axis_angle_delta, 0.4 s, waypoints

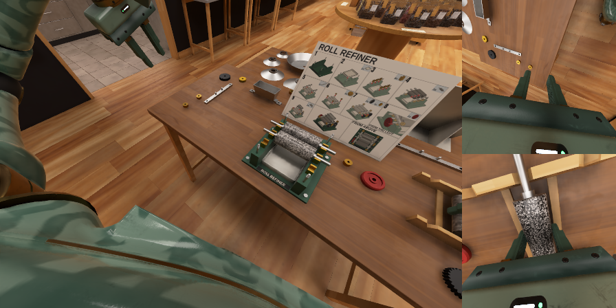R 519 -551 852, 0 0 -100, -27 -96 0, 49. L 462 378 1144, 36 0 -93, -90 26 -34, 34. Base. Camera 150 29 1318, 53 23 -82, 40 -92 0

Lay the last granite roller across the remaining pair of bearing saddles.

right position: 0.1 0.0 1.1; gripper: 3.9
left position: 0.0 0.0 0.0
base: 0.0 0.0 0.0
